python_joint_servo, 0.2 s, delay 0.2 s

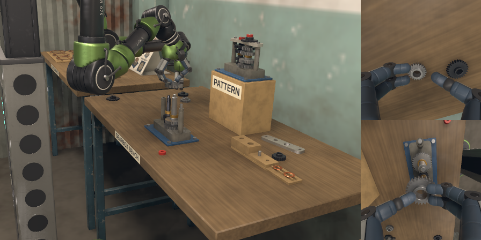R joints -33 -13 132 -20 -85 -151, 379 -72 191, -1 1 -100, -100 1 1, 17, tips 0 -17 128, 12 17 130, -12 19 131. L joints 3 15 78 -35 -73 -118, 595 309 59, 0 1 -100, 49 87 0, 33, tips 0 25 129, 12 -25 131, -12 -25 131. Torso joints 761. Base. Camera -224 -1330 529, 43 84 -32, 90 -44 3
right.servo_j([-0.574, -0.221, 2.310, -0.358, -1.486, -2.632])
right.gripper.move(0.017)
right.move_thumb(0.000, -0.017, 0.128)
right.move_index(0.012, 0.017, 0.130)
right.move_middle(-0.012, 0.019, 0.131)
left.servo_j([0.052, 0.266, 1.361, -0.611, -1.266, -2.057])
left.gripper.move(0.033)
left.move_thumb(0.000, 0.025, 0.129)
left.move_index(0.012, -0.025, 0.131)
left.move_middle(-0.012, -0.025, 0.131)
torso.move(0.761)
base.move(0.000, 0.000, 0.000)

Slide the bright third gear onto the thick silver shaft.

right.servo_j([-0.475, -0.298, 2.336, -0.294, -1.405, -2.717])
right.gripper.move(0.003)
right.move_thumb(0.000, -0.008, 0.124)
right.move_index(0.012, 0.010, 0.127)
right.move_middle(-0.012, 0.011, 0.127)
left.servo_j([0.012, 0.336, 1.226, -0.635, -1.230, -1.982])
left.move_index(0.012, -0.024, 0.131)
left.move_middle(-0.012, -0.024, 0.131)
